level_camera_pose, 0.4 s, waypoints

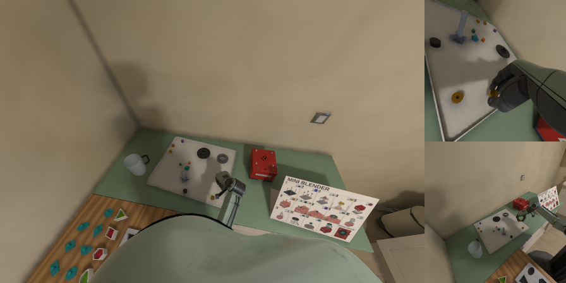R 58 895 387, 0 100 0, -34 0 94, 18, tips 20 38 148, 30 75 150, 8 74 149, -14 52 67. Base. Head -29 49. Camera 953, 0 76 65, 100 0 0
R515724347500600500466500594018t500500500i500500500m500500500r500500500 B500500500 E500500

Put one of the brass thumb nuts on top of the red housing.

R525709350500600500467500595003t501515496i499492497m500493497
